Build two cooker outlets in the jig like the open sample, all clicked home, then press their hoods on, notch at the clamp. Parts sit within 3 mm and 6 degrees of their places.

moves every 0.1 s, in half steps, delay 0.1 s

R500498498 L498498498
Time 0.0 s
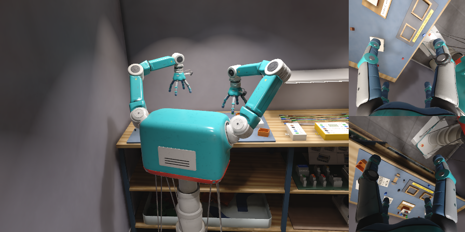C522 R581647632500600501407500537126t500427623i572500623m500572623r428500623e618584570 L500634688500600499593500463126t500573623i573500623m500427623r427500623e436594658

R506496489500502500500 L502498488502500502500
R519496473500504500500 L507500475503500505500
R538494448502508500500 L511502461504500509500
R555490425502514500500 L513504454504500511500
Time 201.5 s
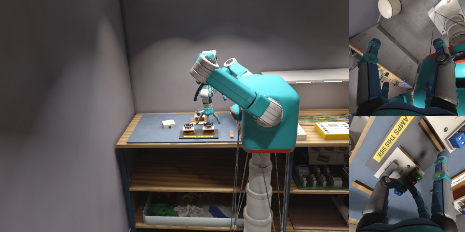C522 R546697692502600505512495599010t500490620i581500620m500514622r425500622e595609729 L537613573494587450510550586126t500573623i573500623m500427623r427500623e528565529

R502500500t500509495i501500499m500484492
R502504500t500499500i501500500m500501500
Rt500498500m500501500
R500502500t500498499m500503499
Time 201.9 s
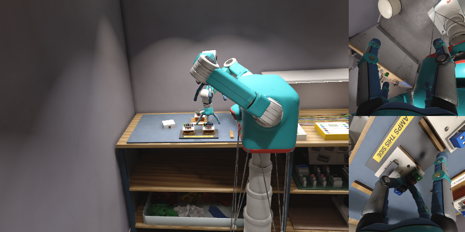C522 R546698692501600505512495599014t500488621i580500621m500515623r425500622e595609729 L537613573494587450510550586126t500573623i573500623m500427623r427500623e528565529

hold
Rt500498500i503500498m500502500r496500498
Rm500502500
R502494500i502500499
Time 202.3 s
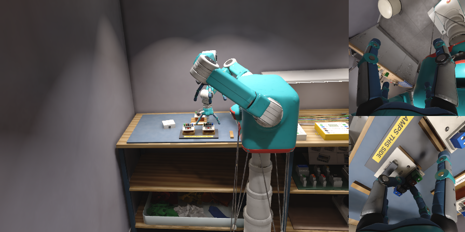C522 R546698692502600505512495599019t500486620i582500619m500518622r423500621e594609729 L537613573494587450510550586126t500573623i573500623m500427623r427500623e528565529

R502486500t500498501i506500496r492500496
R502474500t500496502i509500494m500502501r490500494
R500460498t500496502i506500496r489500493
R500452498t500496502i508500493r490500493
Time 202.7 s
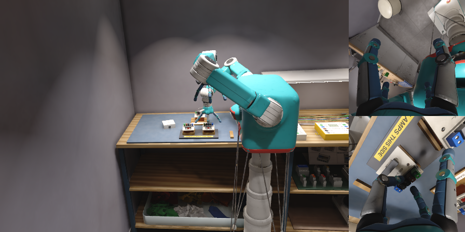C522 R546694693502600505512495599023t500483622i588500615m500519622r415500617e595607729 L537613573494587450510550586126t500573623i573500623m500427623r427500623e528565529

R502458500i506500495
R502470500i506500495r495500496
R502484500i506500495r496500497
Ri503500497
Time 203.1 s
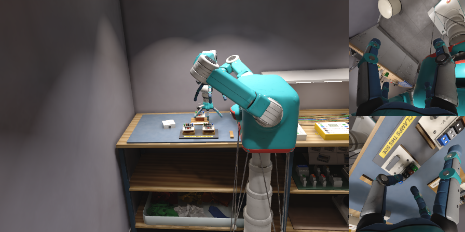C522 R546687692501600505513495599027t500480623i594500611m500520623r407500611e598603729 L537613573494587450510550586126t500573623i573500623m500427623r427500623e528565529

hold
hold
Rt500497501i499500500m500503501
Rt500485504i494500505m500516504r506500505
Rt500467504i486500510m500534504r515500510
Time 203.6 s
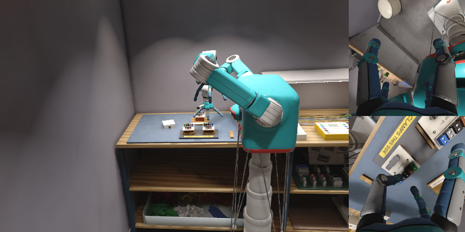C522 R546687693502600505512495599028t500479623i596500609m500520623r404500609e598603729 L537613573494587450510550586126t500573623i573500623m500427623r427500623e528565529

Rt500457501i480500513m500545501r521500513
Rt500462496i482500510m500540496r518500510
Ri488500506m500525495
hold
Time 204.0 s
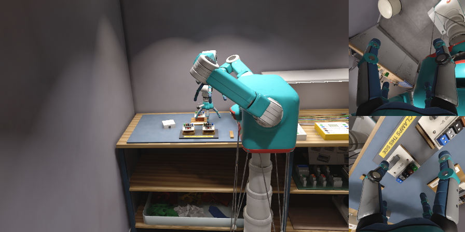C522 R546687693502600505513495599110t500438626i579500620m500561627r422500620e598603729 L537613573494587450510550586126t500573623i573500623m500427623r427500623e528565529

Rt500496499
hold
Rt500502501i496500501m500498500r504500501
R513500506t500513500i488500501m500489500r512500501
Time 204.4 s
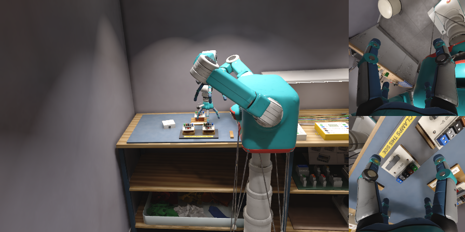C522 R546687693502600505512495599126t500427623i573500623m500572623r426500623e598603729 L537613573494587450510550586126t500573623i573500623m500427623r427500623e528565529

R530502516500498500500t500512500i487500500m500488500r513500500
R556506529t500510499i489500499m500490499r511500499
R576510540498496502500t500506499i496500499m500496499r504500499
R589514547496496501500t500505500i496500500m500496500r505500500
